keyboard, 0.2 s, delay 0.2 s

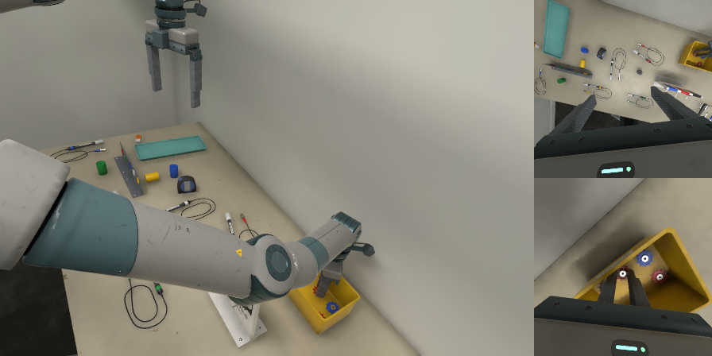R 260 806 544, 0 100 0, -21 0 -98, 24. L -201 340 781, 0 100 0, 84 0 -54, 128. Base. Camera 830, 7 60 80, 99 -12 0

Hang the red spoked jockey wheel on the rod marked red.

-
